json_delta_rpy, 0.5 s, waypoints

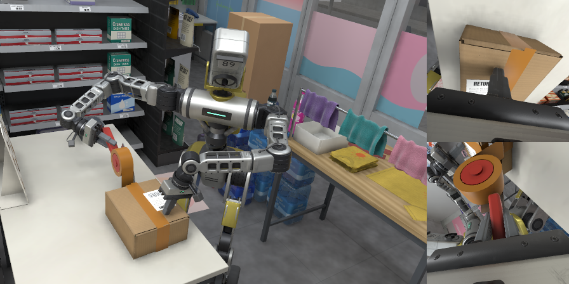R 221 -385 179, 3 94 -34, -29 -32 -90, 22. L 467 -69 118, 8 -30 -95, 73 -63 26, 0. Base. Camera 1497 228 956, -88 -14 -46, -22 97 12

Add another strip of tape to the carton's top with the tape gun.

{"right": {"position": {"x": 2.1, "y": 2.3, "z": -11.3}, "rotation": {"roll": 1.5, "pitch": -1.4, "yaw": -0.1}, "grip": 0.00}, "left": {"position": {"x": -1.0, "y": -0.4, "z": -5.8}, "rotation": {"roll": 0.0, "pitch": 0.4, "yaw": -0.1}}}
